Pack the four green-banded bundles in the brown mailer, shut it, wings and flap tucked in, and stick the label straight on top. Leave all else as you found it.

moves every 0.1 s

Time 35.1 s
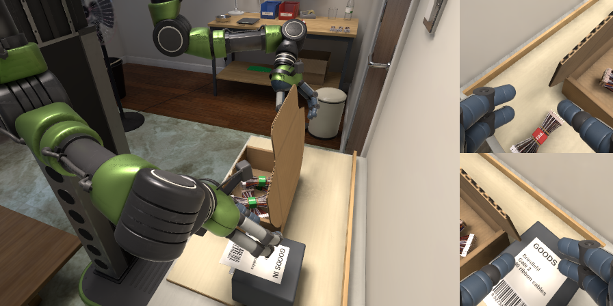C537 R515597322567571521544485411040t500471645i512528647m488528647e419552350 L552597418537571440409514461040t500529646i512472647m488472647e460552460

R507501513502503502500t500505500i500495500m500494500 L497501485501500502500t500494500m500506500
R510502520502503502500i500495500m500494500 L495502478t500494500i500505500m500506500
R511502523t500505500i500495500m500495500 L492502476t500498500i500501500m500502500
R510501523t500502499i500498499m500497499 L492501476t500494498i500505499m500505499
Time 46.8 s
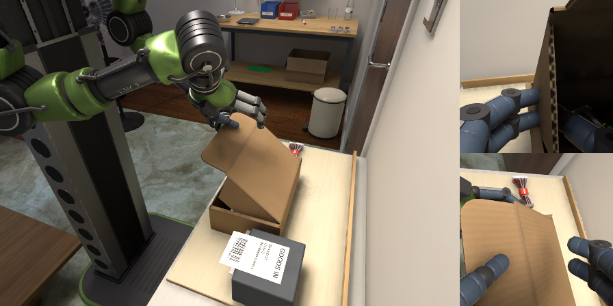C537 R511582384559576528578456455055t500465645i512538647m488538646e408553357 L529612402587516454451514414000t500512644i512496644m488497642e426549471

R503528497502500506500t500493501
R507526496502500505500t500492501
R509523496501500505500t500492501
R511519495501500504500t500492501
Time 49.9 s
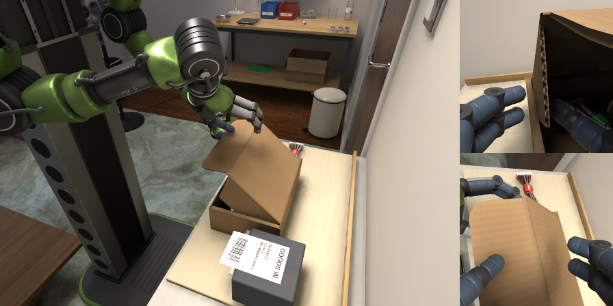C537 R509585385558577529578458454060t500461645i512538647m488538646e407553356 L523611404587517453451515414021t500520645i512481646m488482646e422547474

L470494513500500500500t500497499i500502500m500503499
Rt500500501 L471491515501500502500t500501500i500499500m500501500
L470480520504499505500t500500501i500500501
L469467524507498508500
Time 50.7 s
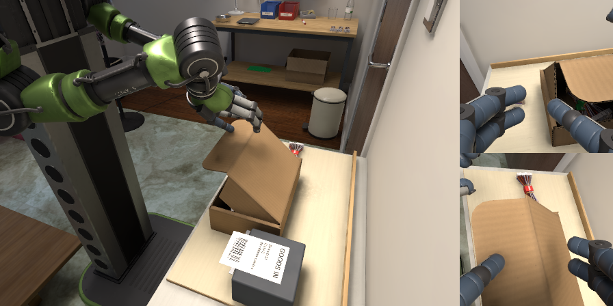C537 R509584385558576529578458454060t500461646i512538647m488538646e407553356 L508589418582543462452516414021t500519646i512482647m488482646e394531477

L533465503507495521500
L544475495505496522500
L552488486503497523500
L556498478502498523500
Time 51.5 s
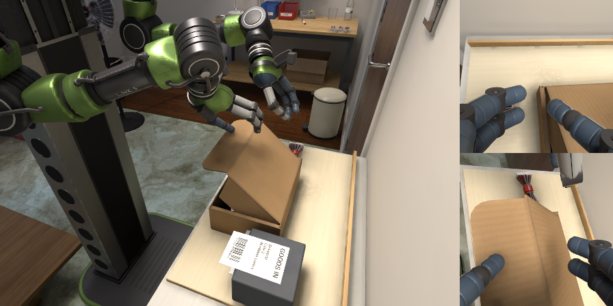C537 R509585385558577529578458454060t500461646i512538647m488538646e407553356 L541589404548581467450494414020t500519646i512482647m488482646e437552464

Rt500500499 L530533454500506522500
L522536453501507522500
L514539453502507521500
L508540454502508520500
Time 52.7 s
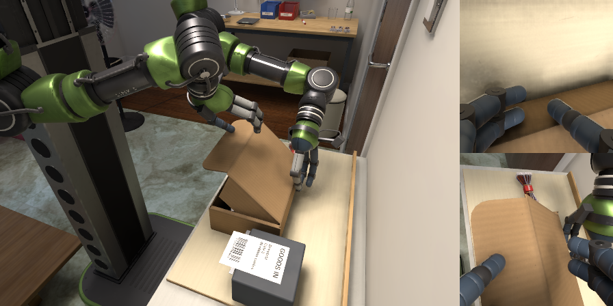C537 R509585385558577529578458454059t500461646i512538647m488538646e406553356 L545618373499595468444473422020t500519646i512482647m488482646e482546444

Rt500499500 L495505500
hold
Lt500500499
L498500501
hold
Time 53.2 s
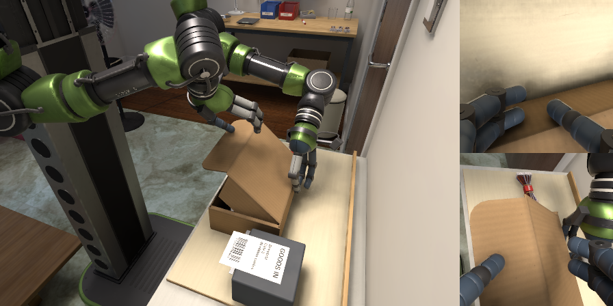C537 R509585385558577529578458454060t500461646i512538647m488538646e406553356 L545620373498595468444472422020t500519645i512482647m488482646e482546444

R499501500
R500505499500500501500
R501510497501500503500
R503514495502501504500 Lt500501501
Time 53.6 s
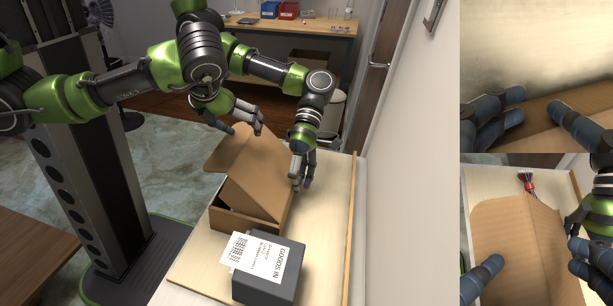C537 R509587384556578529579460454060t500461646i512538647m488538646e407553356 L544620373498595468444472422020t500519645i512482647m488482646e482546444

R504516495502501505500
R506516495502501504500
R508515495501500504500
R509515495501500503500
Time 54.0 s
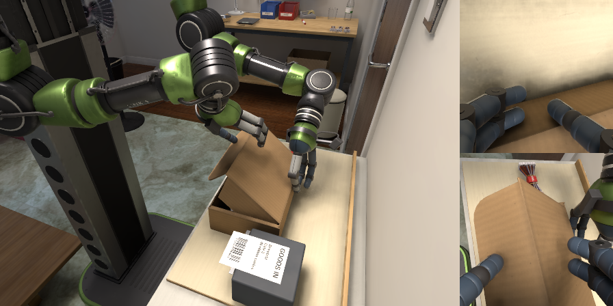C537 R512592382552580531581466452061t500459646i512538647m488538646e411553357 L544620373498595468444472422021t500519646i512482647m488482646e482546444

R510514495500500502500t500501500
R511514496500500501500t500502500
R510514496t500503500
R506515497499500499500
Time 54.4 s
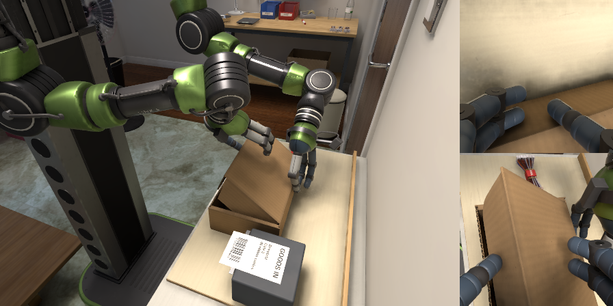C537 R515597381550581532582468452062t500459645i512538647m488538646e415553357 L544620373498595468444472422020t500519646i512482647m488482646e482546444

R501517499499500498500t500504500
R497518501498500497500
R495518503498501496500t500505500
R493517503
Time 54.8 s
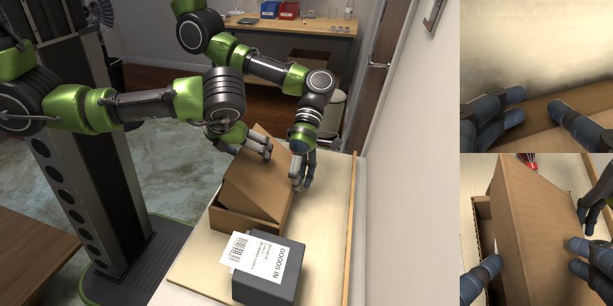C537 R514602381552580531581466453061t500460645i512538647m488538646e414553357 L544620373498595468444472422020t500519646i512482647m488482646e482546444

R492516503
R492516503500500501500
R493515503502500504500t500504500
R495513502503500508500t500503500i500499500m500498501
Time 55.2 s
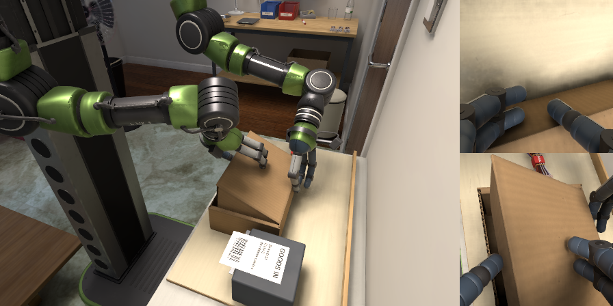C537 R512607382552580530581465453063t500460646i512538647m488543646e411553357 L544620373498595468444472422020t500519646i512482647m488482646e482546444

R497510501504500509500t500505500i500497500m500495501 Lt500500499
R499506501503500507500t500507499i500495500m500494500
Rm500493500
hold
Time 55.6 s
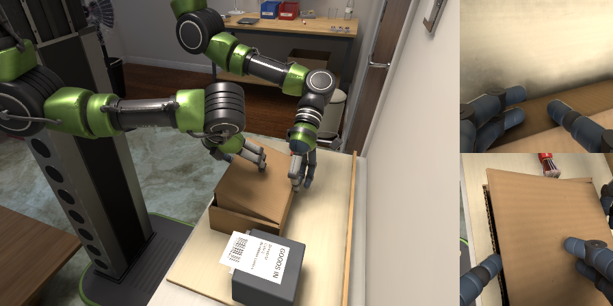C537 R511609382546583533583472452062t500460646i512533647m488544646e414553357 L544620373498595468444472422020t500519645i512482647m488482646e482546444

hold
R496502501502501503500t500506499 Lt500501501
R493502502502501505500t500503500i500503500m500494501
R491507503503501507500t500498500i500508500m500497501
R491512503503500507500t500494500i500511500m500498500
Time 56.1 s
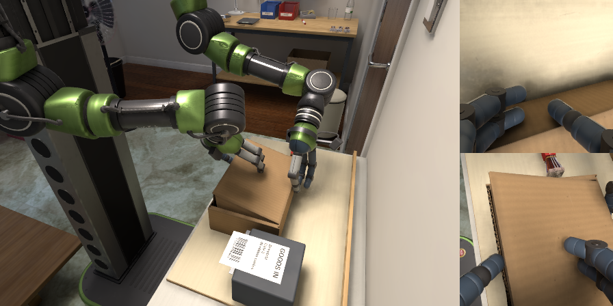C537 R510610383544583533584475451063t500461645i512534647m488547646e414553357 L544620373498595468444472422021t500520645i512482647m488482646e482546444

R493515502503500507500t500493500i500509500m500498500 L499499500500500500500
R495515502503500506500 Lt500499500
R497511501m500496500
hold
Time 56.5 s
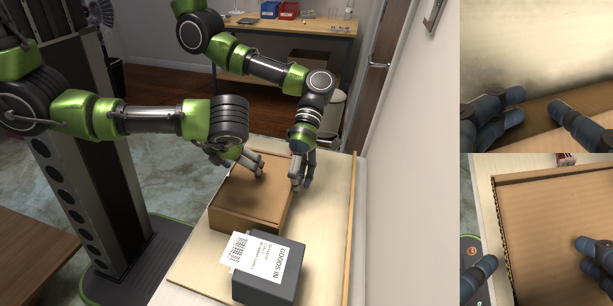C537 R508614383538585536585482451075t500454646i512544647m488549646e416553357 L544620373498595468444472422021t500519646i512482647m488482646e482546444

Rm500494501
Rm500493501
Rm500492501
R497503500t500504500i500496500 L500498500
R493498496499501500500t500512500i500488500m500486501 L504489501500499501500
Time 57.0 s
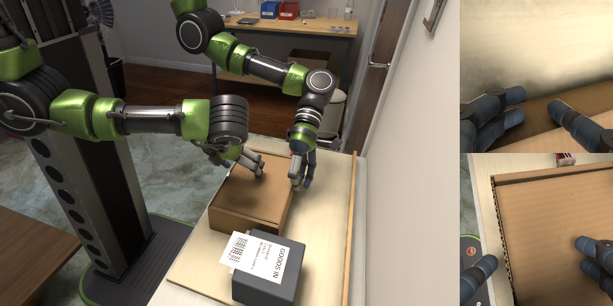C537 R508614383539585535585482451075t500455646i512544647m488549646e416553357 L544620373498595468444472422020t500519646i512482647m488482646e482546444

R488493490496502498500t500512500i500488500 L506478504499498502500
R481492481491503493500t500512500i500488500m500487501 L503465516497495506500
R476494474487504489500t500512500i500488500m500488500 L495459530495491509500
R470498468484504486500t500511500i500489500m500488500 L484462544494489513500
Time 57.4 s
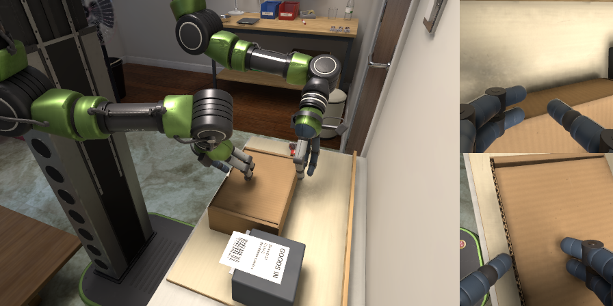C537 R503613377546585527582472450045t500470646i512529647m488534647e406553357 L546610378495593465450467420020t500519646i512482647m488482646e480548447

R468501465483505485500t500505500i500495500m500488500 L476470549494489514500
R466501461482504485500t500503500i500496500m500495500 L476481545494491514500
R467502459481504485500t500501500i500499500 L480489535496494511500
R469501456481504485500t500505499i500496499m500498499 L488495521498496507500
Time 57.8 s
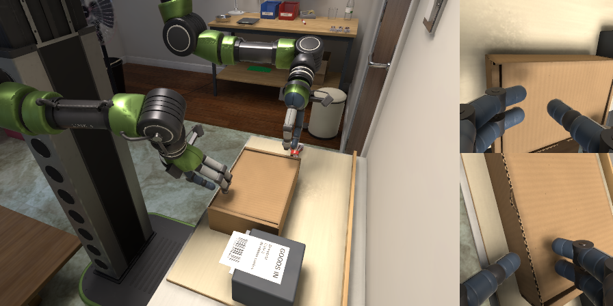C537 R492613364561579507572448455031t500476646i512523647m488525647e386549359 L538601393485589457466454418020t500519646i512482647m488482646e470551455

R473501455481504485500t500501500i500499500m500497500
R481501457481504485500
R488502461482504484500
R497503465482504484500 L499500501
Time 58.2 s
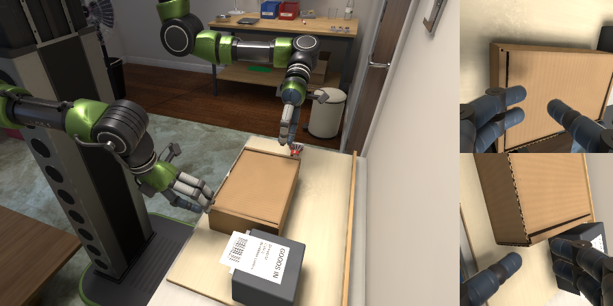C537 R486613348575566488559427466028t500477646i512522647m488522647e372544364 L536601395483588456468453418020t500519646i512482647m488482646e468551456

R503505467483505483500
R508505468483505483500
R510505470484505484500
R510504475486504487500
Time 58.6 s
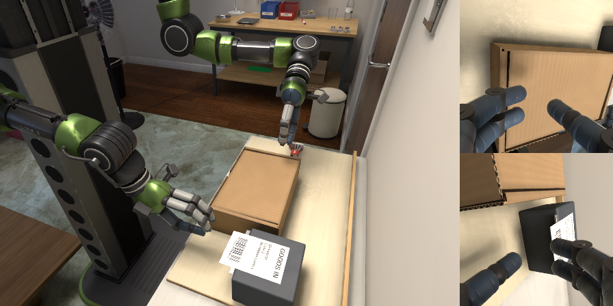C537 R488614338584548475543413478028t500477646i512522647m488522647e370542367 L536601395483588456468453418020t500519646i512482647m488482646e468551456

R509502482489503490500
R505501489493502494500
hold
R499500499499501499500
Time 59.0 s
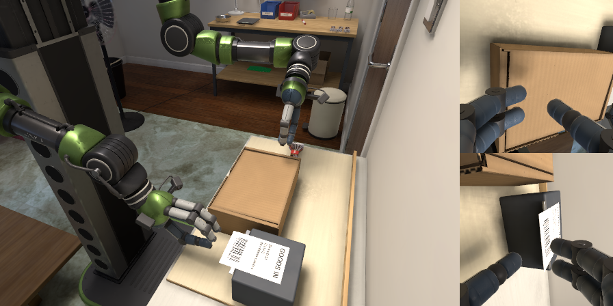C537 R491615331588535467533406488028t500477646i512522647m488522647e372543367 L536601395483588456468453417020t500519646i512482647m488482646e468551456

hold
hold
R506501497
R513503494t500504500i500496500m500496500
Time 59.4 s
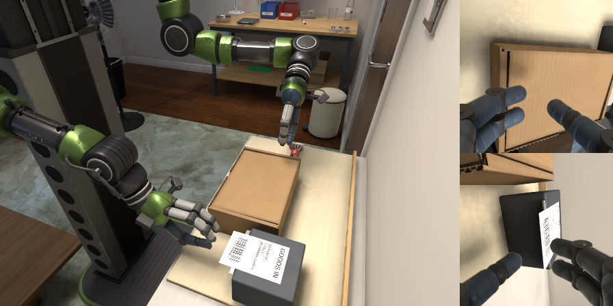C537 R491615331588534466532406488028t500477646i512522647m488522647e372543367 L536601395483588456468453417020t500519646i512482647m488482646e468551456

R518503493t500503499i500498499m500497499
R518502493t500503500i500497500m500497500
R516500494t500503499i500497499m500497499
R514499494t500501500i500499500m500499500
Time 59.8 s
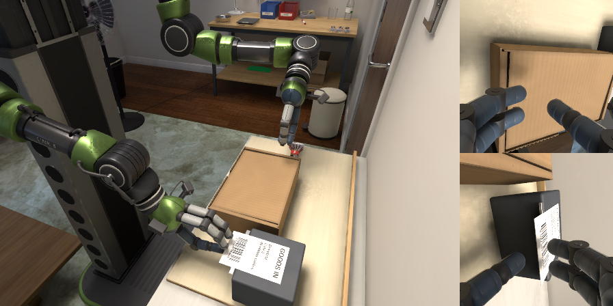C537 R497616328588534466532406488020t500481645i512519646m488518646e378546366 L536601395483588456468453417020t500519646i512482647m488482646e468551456

R509499496t500503499i500498499m500498499
Rt500499501i500500501m500500501
hold
Rt500502501i500498501m500497501
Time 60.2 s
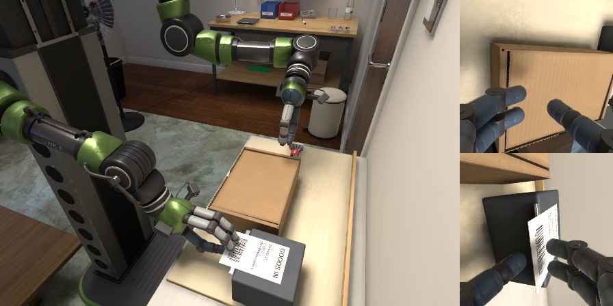C537 R500616327588534466532406488020t500481645i512518647m488518647e380547366 L536601395483588456468453417020t500519646i512482647m488482646e468551456

Rt500505500i500495500m500495500
Rt500506500i500494500m500494500
Rt500506500i500494500m500494500
Rt500505500i500494500m500494500
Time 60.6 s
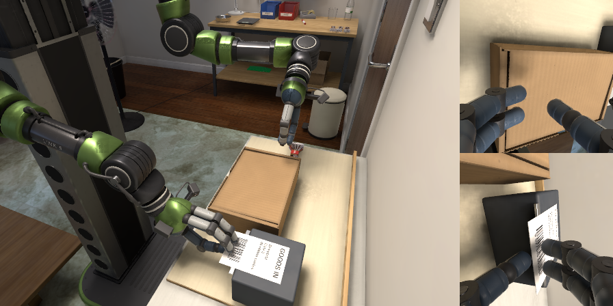C537 R500616327588534466532406488008t500487646i512512647m488512647e380547366 L536601395483588456468453417020t500519646i512482647m488482646e468551456

Rt500506500i500494500m500494500
Rt500506500i500494500m500494500
Rt500502499i500498499m500497499
Rt500505497i500496497m500495497
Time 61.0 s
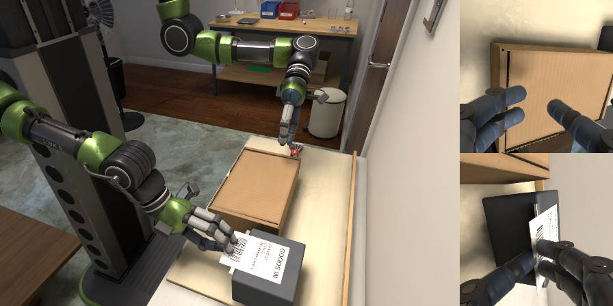C537 R500616327588534466532406488000t500491646i512508647m488508648e380547366 L536601395483588456468453417020t500519646i512482647m488482646e468551456

Rt500509495i500493496m500492496
Rt500510495i500492497m500492496
Rm500492496
hold
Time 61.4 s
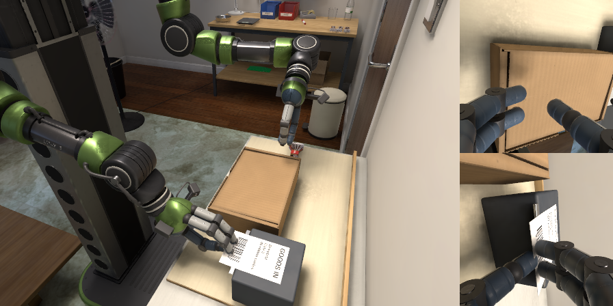C537 R500616327588534466532406488000t500493645i512507646m488507646e380547366 L536601395483588456468453417020t500519646i512482647m488482646e468551456

hold
R496495502
R492489503
R489484505
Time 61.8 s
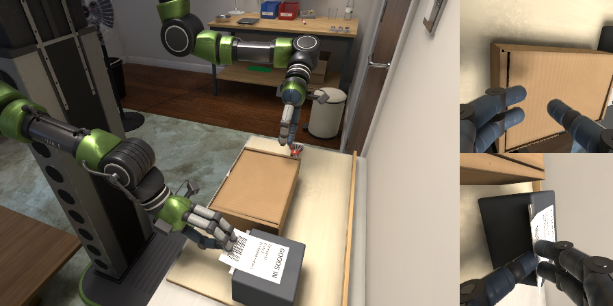C537 R499614328588535466532406488000t500494644i512507646m488507646e379546366 L537601395483588456468453417020t500519646i512482647m488482646e468551456

R487482506
R490477504500500499500
R492473503499500498500
R496462504499500496500
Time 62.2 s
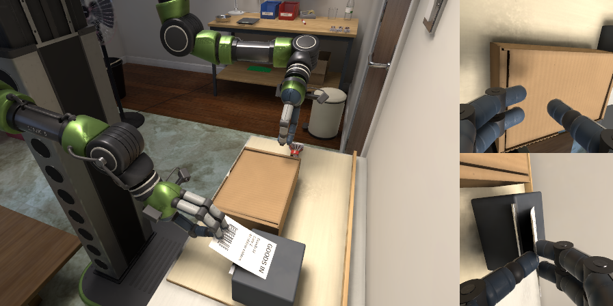C537 R496606329588533466531406488000t500494644i512507646m488507646e374544367 L536601395483588456468453418020t500519646i512482647m488482646e468551456

R500454509498500495500
R507458523498500494500
R513470539498500495500
R518485552498500495500
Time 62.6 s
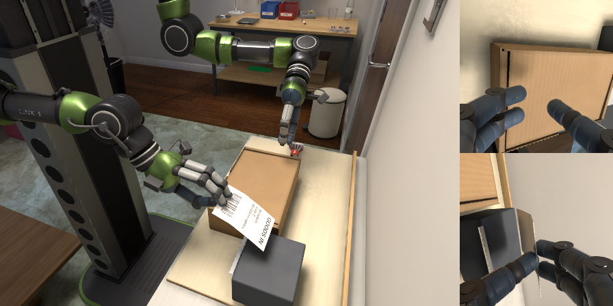C537 R498593338590528465526404490000t500494644i512507646m488507646e368542360 L536601396483588456468453418020t500519646i512482647m488482646e468551456

R521495558
R522501560499500497500
R522502560499500497500
R521502560t500507497i500492496m500492497
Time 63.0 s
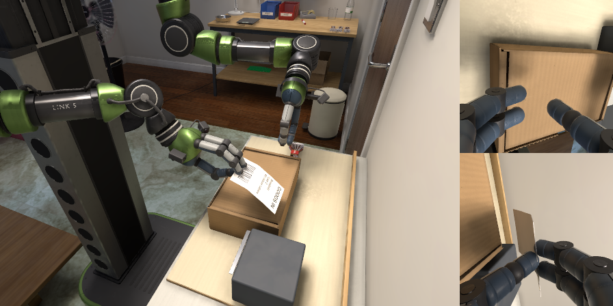C537 R506592359591523464522403492000t500494644i512507646m488507646e380546344 L536601395483588457468453417020t500519646i512482647m488482646e468551456

R519501557499499498500
R516501548500499498500
R512501537
R506500522500500499500
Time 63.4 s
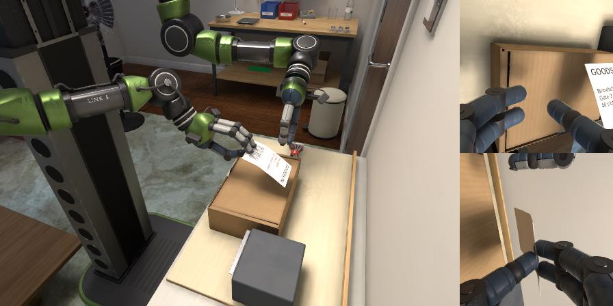C537 R512593375591521465519402492000t500494644i512506646m488506646e394550344 L536601396483588456468453417020t500519646i512482647m488482646e468551456

R502500510
hold
R499500500
hold
R499500500
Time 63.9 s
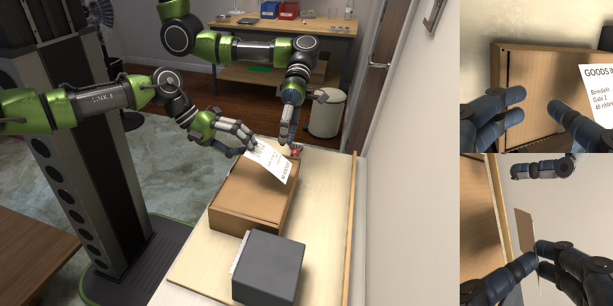C537 R512593376591521465519402493000t500494644i512506646m488506646e396551345 L536601395483588456468453417020t500519646i512482647m488482646e468551456

R499506500
R499512500
R499517500500500501500
R498518500 L498500498
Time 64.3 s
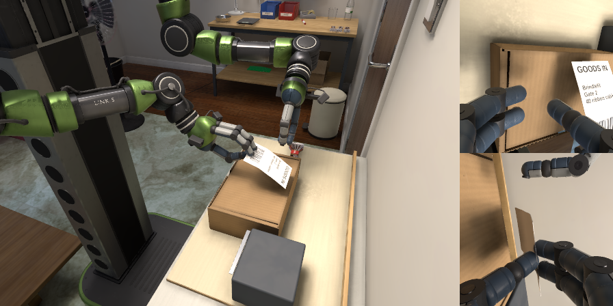C537 R512597376591521465520402493000t500494644i512506646m488506646e396551345 L536601395483588456468453417020t500519646i512482647m488482646e468551456

R496518501502500503500 L494501491
R494517502503500506500 L489503480
R493515503504500509500 L481505466
R492514503504500512500 L476507455
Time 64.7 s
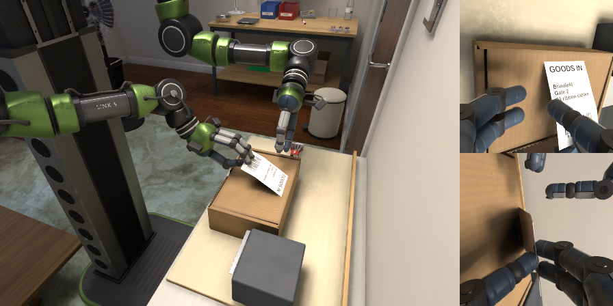C537 R511603377590527465525404490000t500494644i512506646m488506646e397551346 L534602389483588457468453417020t500519646i512482647m488482646e467551455

R492513502506500515500 L473508451
R493511502507500517500 L474508453
R495508502507500516500 L479509463499500500500
R497506502506500513500 L485510474
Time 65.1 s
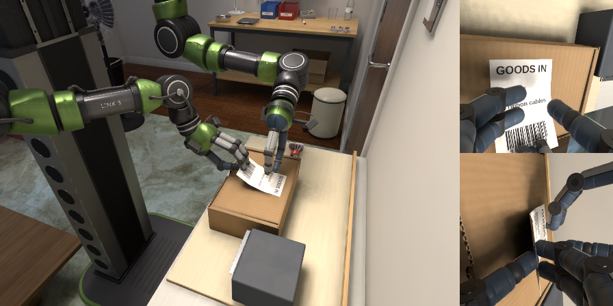C537 R508608377583546468543411483000t500494644i512506646m488506646e398551348 L525605373483589457468454417020t500519646i512482647m488482646e465552452

R498503502503500508500 L492511485
R499501501502500504500 L495513492
L497514496
L498513499
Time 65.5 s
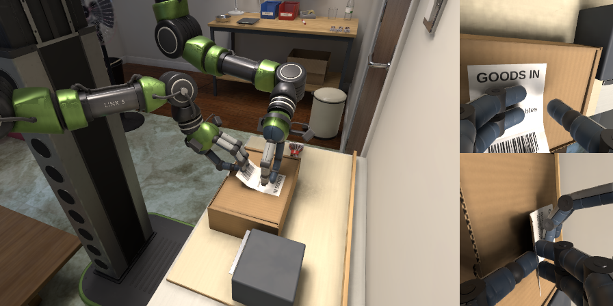C537 R508609378579553470549415480000t500494644i512506646m488506646e399551349 L523610369483588456468453418020t500519646i512482647m488482646e466551451

L499509500
hold
Li500499500
Lm500496502
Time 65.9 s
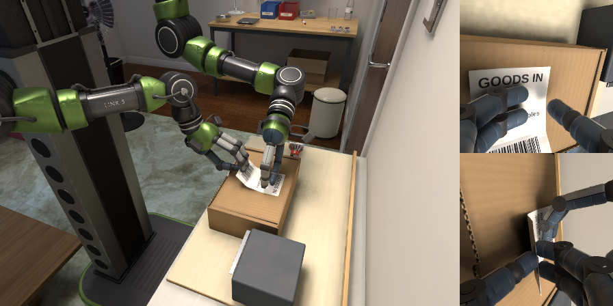C537 R508609378579553469549415480000t500493644i512506646m488506646e399551349 L523612369483588456468453418018t500519646i512484646m488485645e466551451

Li500497501
R499498500500500501500t500505498i500494497m500494497 Li500497501m500495503
R500497500502500507500t500502499i500498499m500498499 Lm500494503
R502496499505500514500t500499500i500501500m500501500 Li500496501m500493503
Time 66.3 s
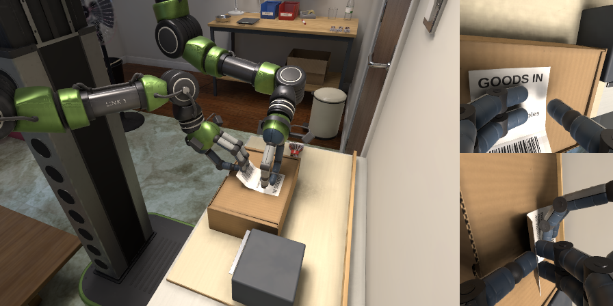C537 R508609378576557470553418479000t500493645i512506646m488507646e399552349 L523611369483588456468453418018t500519646i512484646m488485646e466551451

R503497499508500519500t500498500i500502500m500502500
R502499499509500521500t500497500i500504500m500504500 Li500496501m500492503
R501502500509500521500t500496500i500505500m500505500 Lm500492502
R500503500508500521500t500493500i500506500m500506500 Li500496501m500492502
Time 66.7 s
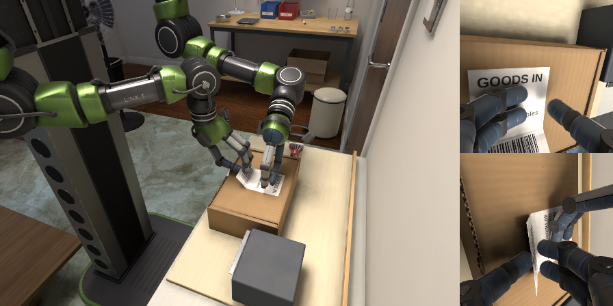C537 R509609378560577477572436472005t500488645i512510646m488511646e406553354 L523612369483588456468453418019t500519646i512483646m488484647e466551451

R499504501508500520500t500493500i500505500m500505500 Lm500492502
R499503501507500519500t500494500 Li500495502m500492502
R498502501506500515500t500496500
R496501502504500510500t500493500i500505500m500505500 Lm500492502
